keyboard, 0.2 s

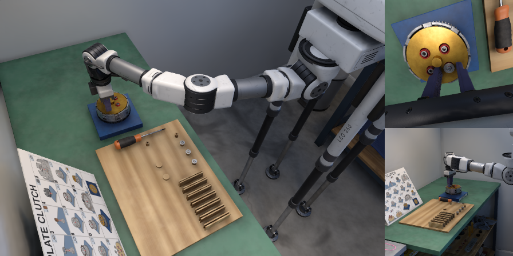R -260 829 754, 0 100 0, 42 0 -91, 29. Base. Camera 933, 5 78 62, 100 -7 0

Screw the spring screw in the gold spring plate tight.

> d1 s1 q22 z5
